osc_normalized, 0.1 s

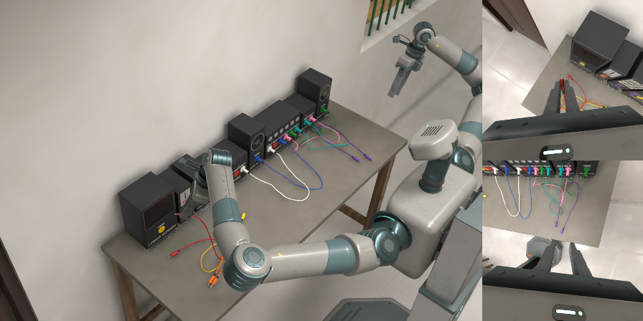R 441 -474 313, 10 24 -96, 0 -97 -25, 35. L 603 503 270, 32 26 -91, 64 -77 1, 11. Base. Camera -281 1228 1580, 48 -54 -69, -73 -68 2

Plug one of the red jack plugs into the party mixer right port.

[0.000, 0.000, 0.000, 0.000, 0.000, 0.000, 0.46, -0.020, -0.049, 0.181, 0.006, -0.026, -0.027, 1.00, 0.000, 0.000, 0.000]
